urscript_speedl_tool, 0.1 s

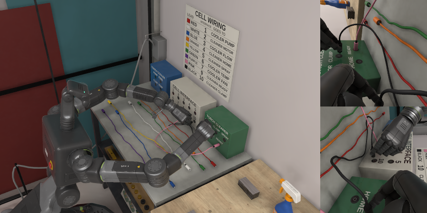R 262 1101 1269, 61 71 35, -50 0 87, 2, tips 15 34 124, 16 58 126, 7 45 62, -10 43 55, -22 42 50. L 165 1159 1439, 61 71 35, -49 0 87, 4, tips 15 -32 124, 17 -56 126, 6 -45 62, -10 -44 56, -22 -43 50. Base. Camera 1215, 0 59 81, 100 0 0

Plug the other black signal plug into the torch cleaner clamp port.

speedl(in_tool([-0.013, 0.002, 0.005, 0.01, -0.06, 0.05]), a=5) # right
rq_move(255) # right
set_thumb([0.000, 0.000, 0.000]) # right
set_index([0.000, 0.000, 0.000]) # right
set_middle([0.000, 0.000, 0.000]) # right
set_ring([0.000, 0.000, 0.000]) # right
set_little([0.000, 0.000, 0.000]) # right
speedl(in_tool([-0.008, -0.009, 0.009, -0.09, -0.12, -0.03]), a=5) # left
rq_move(255) # left
set_thumb([0.000, 0.000, 0.000]) # left
set_index([0.000, 0.000, 0.000]) # left
set_middle([0.000, 0.000, 0.000]) # left
set_ring([0.000, 0.000, 0.000]) # left
set_little([0.000, 0.000, 0.000]) # left
set_base([0.000, 0.000, 0.00])
